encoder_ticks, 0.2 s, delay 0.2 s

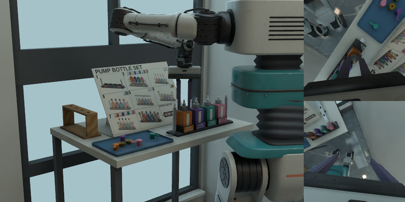R joints 150 47 -111 115 -45 97 -117, 315 -199 420, 0 0 -100, 0 -100 0, 128. L joints 98 58 -114 123 -96 73 -128, 368 241 112, 0 0 -100, 23 97 0, 29. Torso joints 394. Base. Camera -1168 563 465, 97 -12 -21, -12 -99 0
3750,2587,786,3359,1538,3153,720,128,3168,2709,752,3453,960,2882,589,29,394,0,0,2048

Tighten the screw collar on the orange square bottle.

3751,2586,786,3358,1539,3153,720,128,3168,2709,753,3453,961,2883,484,39,394,0,0,2048
